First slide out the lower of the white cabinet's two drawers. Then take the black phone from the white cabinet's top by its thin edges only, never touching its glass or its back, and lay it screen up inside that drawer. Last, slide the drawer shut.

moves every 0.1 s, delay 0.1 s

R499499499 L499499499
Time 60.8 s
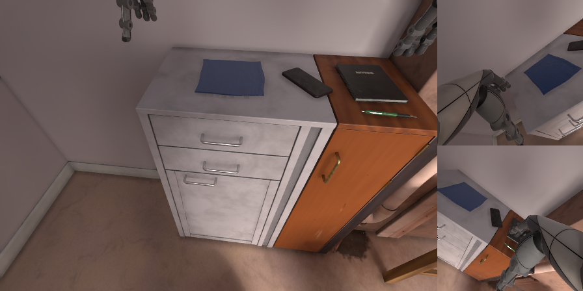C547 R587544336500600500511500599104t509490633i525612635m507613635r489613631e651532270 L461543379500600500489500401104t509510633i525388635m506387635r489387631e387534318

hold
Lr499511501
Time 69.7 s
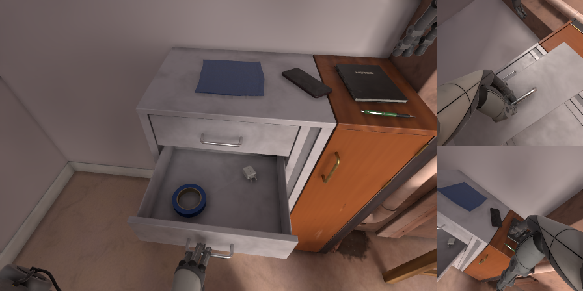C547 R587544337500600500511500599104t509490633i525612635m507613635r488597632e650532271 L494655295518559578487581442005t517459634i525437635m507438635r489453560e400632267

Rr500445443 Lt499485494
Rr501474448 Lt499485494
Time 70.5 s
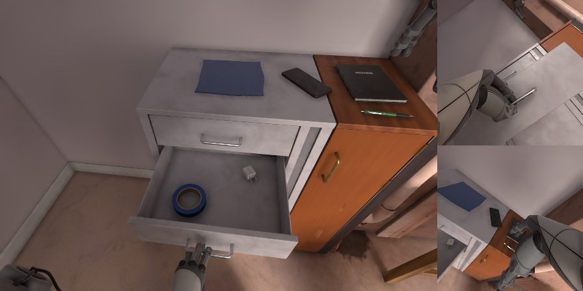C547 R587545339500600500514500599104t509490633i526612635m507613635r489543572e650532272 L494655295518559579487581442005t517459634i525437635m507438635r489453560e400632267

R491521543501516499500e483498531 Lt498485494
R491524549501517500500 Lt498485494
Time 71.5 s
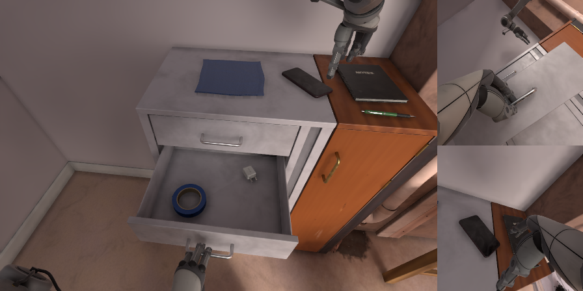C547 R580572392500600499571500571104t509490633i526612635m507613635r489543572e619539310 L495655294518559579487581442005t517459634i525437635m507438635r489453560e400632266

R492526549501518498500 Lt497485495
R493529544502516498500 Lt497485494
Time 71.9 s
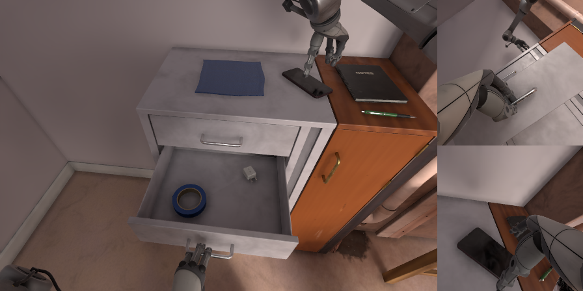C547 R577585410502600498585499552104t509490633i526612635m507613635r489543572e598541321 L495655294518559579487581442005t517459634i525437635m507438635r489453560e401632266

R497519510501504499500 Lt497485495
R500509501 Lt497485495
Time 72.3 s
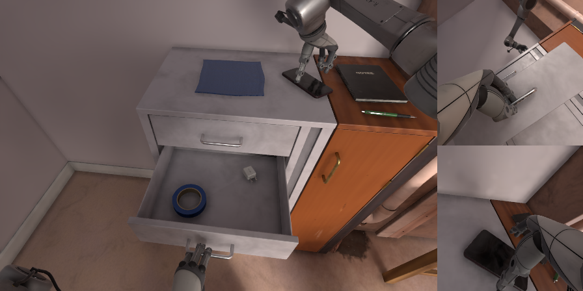C547 R577590413502600499587499549104t509490633i526612635m507613635r489543572e594544323 L495655294518559579487581442005t517459634i525437635m507438635r489453560e401632266

R499499499 Lt497485494
Lt497485494
Lt496485494
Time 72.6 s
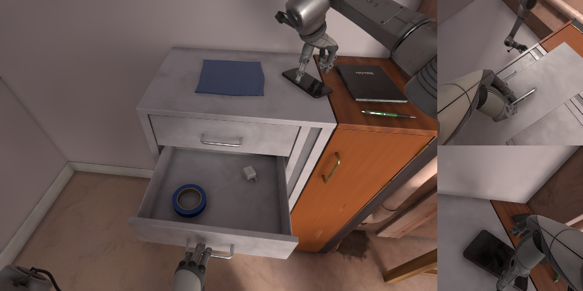C547 R577591413502600499587498549104t509490633i526612635m507613635r489543572e594544323 L495655294518559578487581442005t517459634i525437635m507438635r489453560e401632266

Lt496485495
R499498497 Lt496485495
R499497497 Lt496485495i500506498
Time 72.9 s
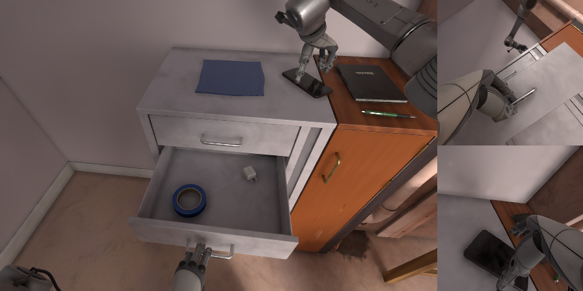C547 R577590413502600499587498549104t509490633i526612635m507613635r489543572e594544323 L495655294518559578487581442005t517459634i525437635m507438635r489453560e401632266

Lt496485494
Lt496485494
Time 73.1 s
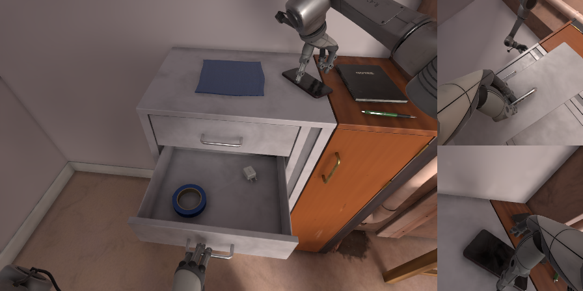C547 R577590413502600499587498549104t509490633i526612635m507613635r489543572e595544323 L495655294518559578487581442005t517459634i526437635m507438635r489453560e401632266

Lt496485494
R499499498t501504501i500497501m500498500 Lt496485494
R498500497t500503501i500499500m500499500r500500499 Lt496485494
R497502497501501500500t500509502i500496501m500496500r500500498 Lt496485495
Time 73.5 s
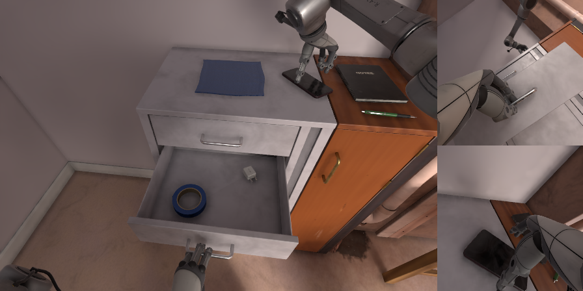C547 R577590413502600499587498549104t509491633i526612635m507612635r489543572e595543323 L495655294518559578487581442005t517459634i526437635m507438635r489453560e401632266

R496503497t500501500i500501500m500498500r500500499 Lt496485495
R496503497t500501500i500499500m500499500 Lt496485495
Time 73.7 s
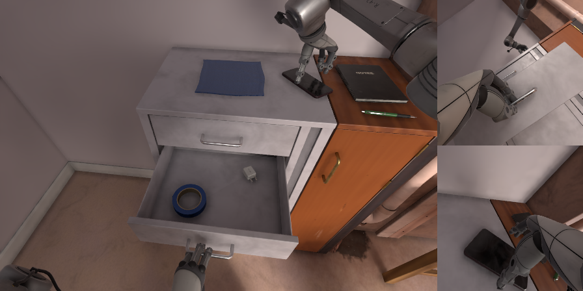C547 R576591412502600500587498549098t510496635i526609636m506610635r489543571e595544323 L495655294518559578487581442005t517459634i526437635m507438635r489453560e401632266

R498503498t500507501i500495501m500496501r500500499 Lt496485494
R499504498t500499499i500499500m500499500r500500501 Lt496485494
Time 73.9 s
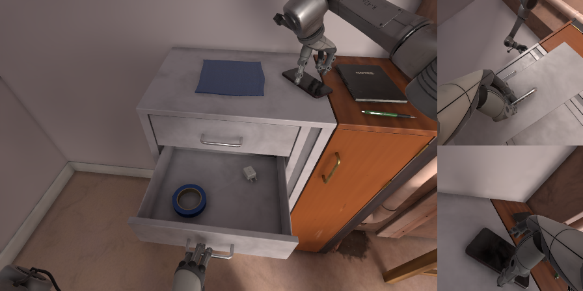C547 R575592412502600500587498549098t509495634i526609636m506610635r489543571e595545323 L495655294518559578487581442005t517459634i526437635m507438635r489453560e401632266

R500505498t500502500i500499500m500498500r501500500 Lt496485494
R500504499t499495498i500502499m500501499r500500501 Lt496485495
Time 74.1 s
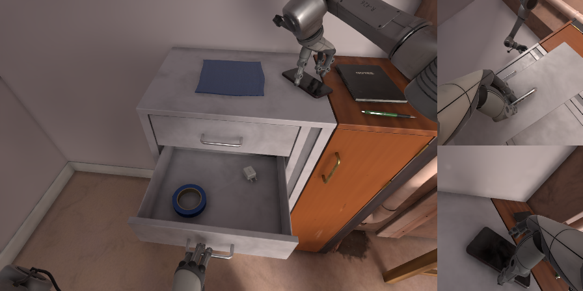C547 R575593412502600500587498549093t510498635i526607636m506608636r489543571e595545323 L495655294518559578487581442005t517459634i526437635m507438635r489453560e401632266

R500503499 Lt496485495
R499503498t500497500 Lt496485495
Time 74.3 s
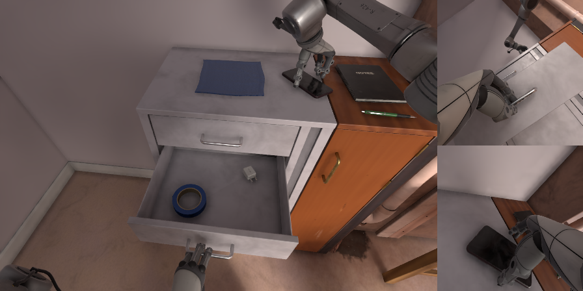C547 R575594412502600500587498549094t510497634i526607636m506607635r489543571e595546323 L495655294518559578487581442005t517459634i526437635m507438635r489453560e401632266

R499503498 Lt496485494
R499503499 Lt496485494
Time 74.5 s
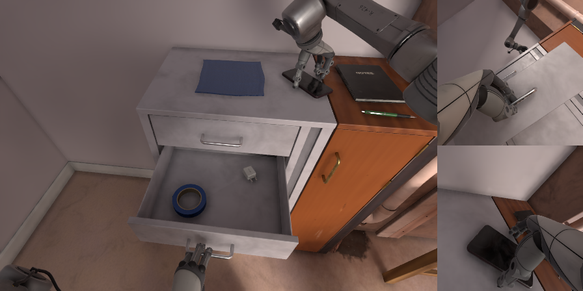C547 R575595412502600500587498548098t509494634i526608635m506608635r489543571e595546323 L495655294518559578487581442005t517459634i526437635m507438635r489453560e401632266

R499503499 Lt495485494
R500499499m501500501 L500499499t495485494
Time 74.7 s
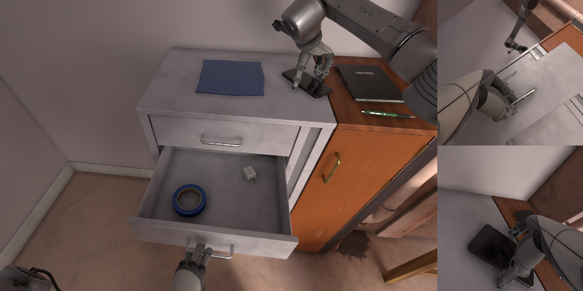C547 R575595412503600500587498548098t509494634i526608635m506608635r489543571e595546323 L495655294518559579487581442005t517459634i526437635m507438635r489453560e401632266

Lt495485494
R500499499t500500499 Lt495485494
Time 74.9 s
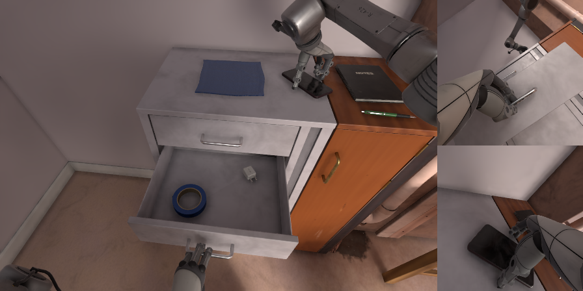C547 R575595412502600500587498549098t509494634i526608635m507609635r489543571e595546323 L495655294518559579487581442005t517459634i526437635m507438635r489453560e401632266

Lt495485495
Lt495485495
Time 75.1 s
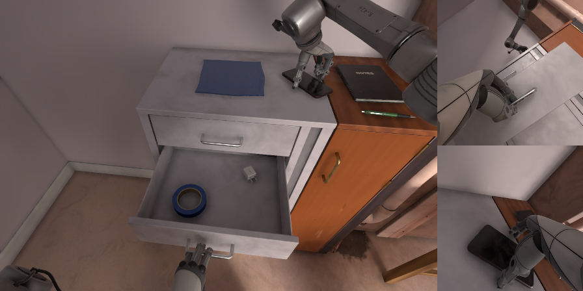C547 R575595412503600500587498548098t509494634i526608635m507609635r489543571e595546323 L495655294518559579487581442005t517459634i526437635m507438635r489453560e401632266

Lt495485495
Rt501504500i500497500m500498500 Lt495485494
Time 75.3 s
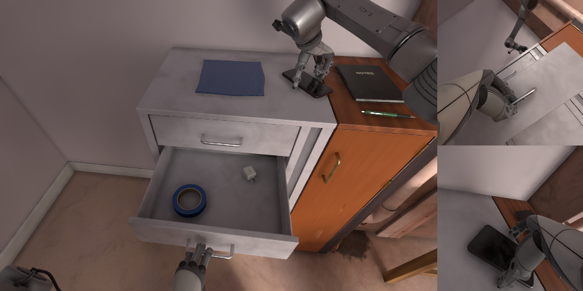C547 R575595412503600500587498548097t510495633i526608635m507608635r489543571e595546323 L495655294518559579487581442005t517459634i526437635m507438635r489453560e401632266

Rt501507501i500494500m500495500 Lt495485494
Rt501507501 Lt495485494
Rt501507501i500495500m500495500 Lt495485494
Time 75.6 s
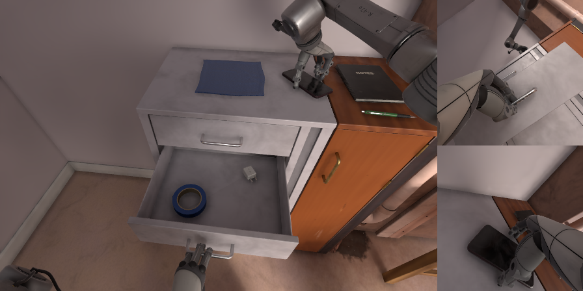C547 R575595412503600500587498549091t510497633i526604635m507606635r489543571e595546323 L495655294518559579487581442005t517459634i526437635m507438635r489453560e401632266

Ri500495500m500495500 Lt495485494
Rt501505500i500494500m500495500 Lt495485494
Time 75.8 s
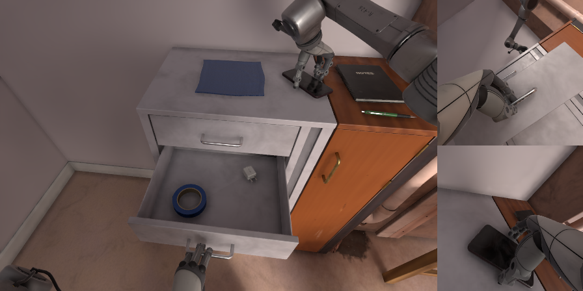C547 R575595412502600500587498549087t510500634i526601635m507604635r489543571e595546323 L495655294518559579487581442005t517459634i526437635m507438635r489453560e401632266

Rt501505500i500495500m500495500 Lt495485495i498507498
Rt501505500i500495500m500495500 Lt495485495
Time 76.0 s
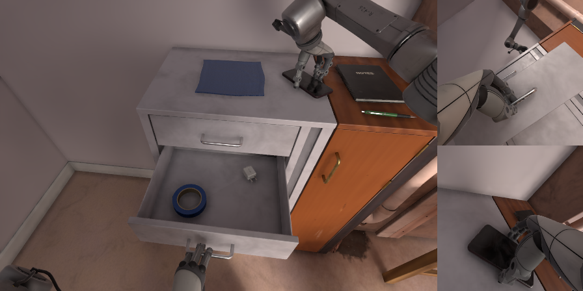C547 R575595412502600500587498549081t511501634i526597635m507601635r489543571e595546323 L495655294518559579487581442005t517459634i526437635m507438635r489453560e401632266

Rt501506500i500494500m500495500 Lt495485495
Rt500501500i500495500m500495500 Lt495485494
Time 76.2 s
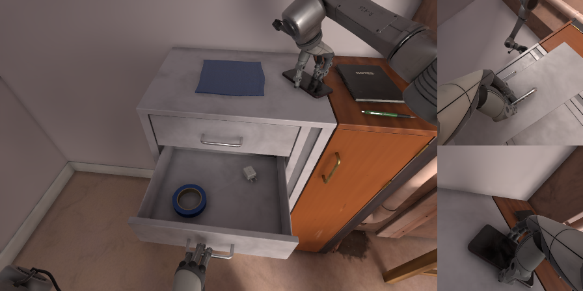C547 R575595412502600500587498549077t511502634i526594635m507598635r489543571e595546323 L495655294518559579487581442005t517459634i526437635m507438635r489453560e401632266

Ri500499500m500495500 Lt495485494
Rm500495500 Lt495485494
Rm500495500 Lt495485494
Rm500495500 Lt495485494
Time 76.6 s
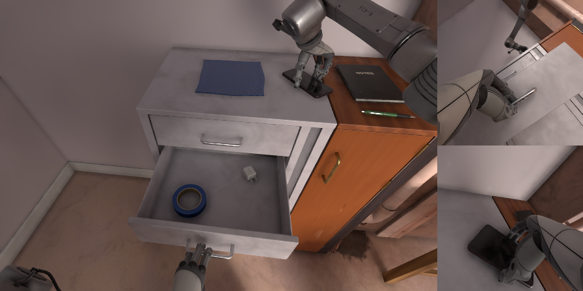C547 R575595412502600500587498548074t511502634i526593635m507592635r489543571e595546323 L495655294518559579487581442005t517459634i525437635m507439635r489453560e401632266

Rt500506501i500497500m500499500 Lt495485494
Rt501513501i499494500m500496500r500500498 Lt495485494
Rt501519500i499492500m500493499r500500497 Lt494485494
Rt501519500i499492500 Lt494485494
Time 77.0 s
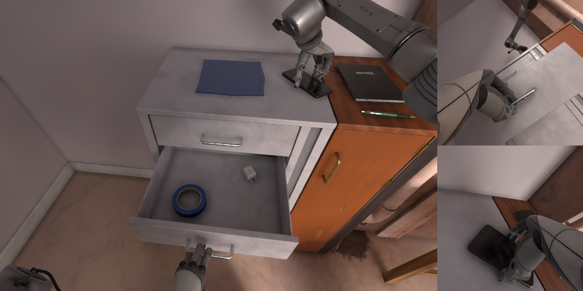C547 R575595412502600500587498549072t511504634i525592635m507592635r489543570e595546323 L495655294518559579487581442005t517459634i525437635m507439635r489453560e401632266

Rt501518500m500492499r500500497 Lt494485494
Rt501518500i500492500r500500497 Lt494485494
Rt501518500r500500497 Lt494485495
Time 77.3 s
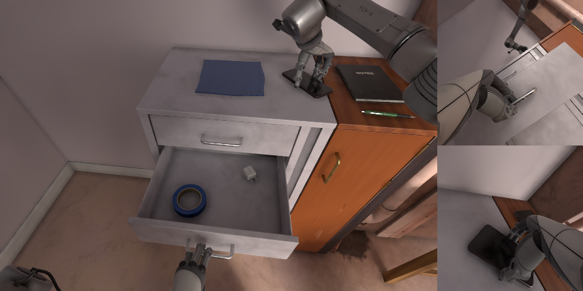C547 R575595412502600500587499549072t511504634i525592635m507592635r489543567e595546323 L495655294518559579487581442005t517459634i525437635m507439635r489453560e401632266

Rt501518500r500501497 Lt494485495
Rt501518500r500501497 Lt494485495
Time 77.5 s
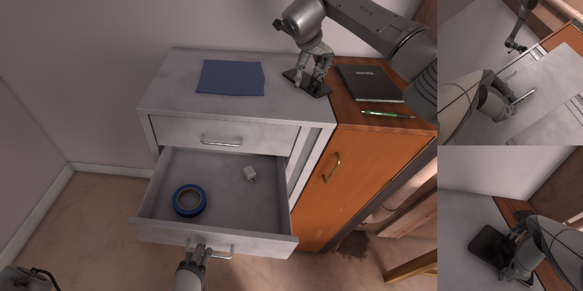C547 R575595412502600500587498549072t511504634i526592635m507592635r489543566e595546323 L495655294518559579487581442005t517459634i525437635m507439635r489453560e401632266

R500499499t501518500r500501497 Lt494485494
R500496499t501518500r500501497 Lt494485494
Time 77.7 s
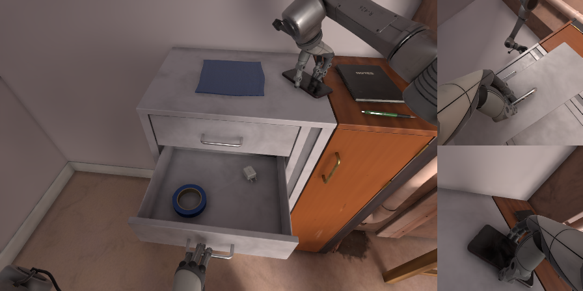C547 R575595412502600500587498549072t511504634i526592635m507592635r489544564e595546323 L495655294518559579487581442005t517459634i525437635m507439635r489453560e401632266

R500492498t500518500 Lt494485494
R500487498t500518500r500501498 Lt494485494
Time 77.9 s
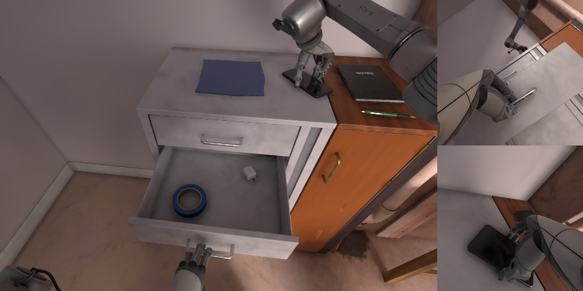C547 R575594412502600500587498548071t511504634i526592635m507592635r489545562e595545323 L495655294518559579487581442005t517459634i525437635m507439635r489453560e401632266

R498482495t500518500r500502499 Lt494485495m500507497
R492477485t500518500 Lt494485495
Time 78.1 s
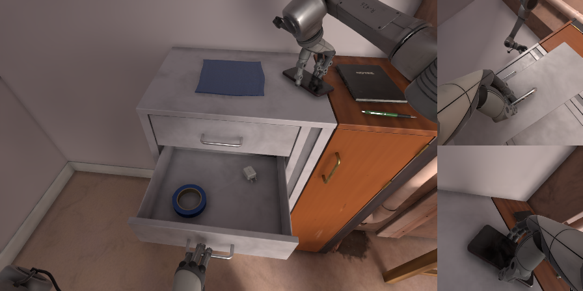C547 R575592412502600500587498548071t511504634i526592635m507592635r489546561e596544322 L495655294518559579487581442005t517459634i525437635m507439635r489453560e401632266

R486474472501498499500t500517500e515486493 Lt494485495
R480480460501497499500t500517500i499491500e520482490 Lt494485494
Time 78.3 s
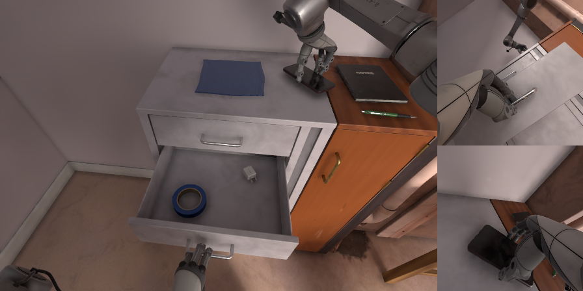C547 R574589409502600500587498548071t511504634i526592635m507592635r489547560e597543322 L495655294518559579487581442005t517459634i525437635m507439635r489453560e401632266

R476488453500497499500t500517500e518479490 Lt494485494
R474494450499497500500t500517500e513474491 L499500500t494485494
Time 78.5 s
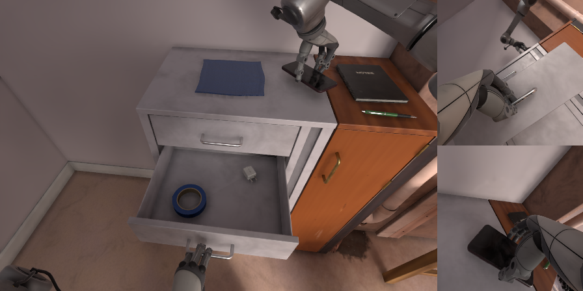C547 R570584402503600502586496550071t511504634i526592636m507592635r489547560e602539320 L495655294518559579487581442005t517459634i525437635m507439635r489453560e401632266

R474495450499497500500t500518500e509470491 Lt494485494
R474497450498497500500t500518500e503468492 Lt494485494
